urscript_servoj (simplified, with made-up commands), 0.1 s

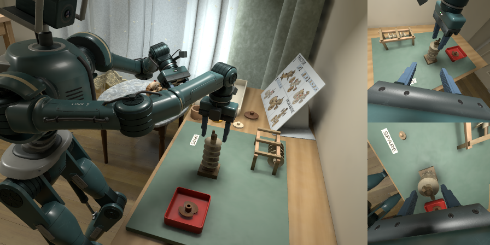R joints 96 2 -85 54 -89 98 157, 558 -2 1022, 0 -1 -100, 97 -25 0, 60. L joints 46 52 -30 134 -115 74 23, 447 132 1074, 60 -54 -59, -66 -75 1, 60. Torso joints 382. Base. Camera 520 -787 1527, -7 85 -51, 99 13 7
right: servoj([1.6704, 0.0423, -1.4818, 0.9412, -1.5488, 1.7117, 2.7323])
right: rq_move(117)
left: servoj([0.8064, 0.9079, -0.5187, 2.3410, -2.0084, 1.2853, 0.3929])
left: rq_move(117)
set_torso([0.382])
set_base([0.000, 0.000, 0.0000])

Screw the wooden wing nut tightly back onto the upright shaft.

right: servoj([1.6952, 0.0468, -1.4694, 0.9460, -1.5381, 1.7309, 2.7078])
